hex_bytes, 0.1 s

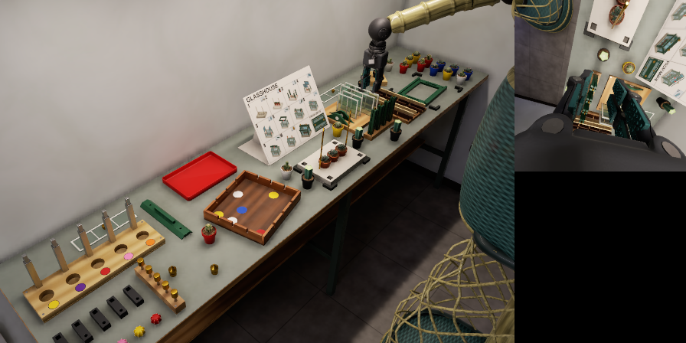R 461 846 1639, 1 100 1, -75 0 66, 38. Base. Camera 1134, 0 62 79, 100 0 0

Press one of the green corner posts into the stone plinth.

7247FE8B080280B812A98800800800
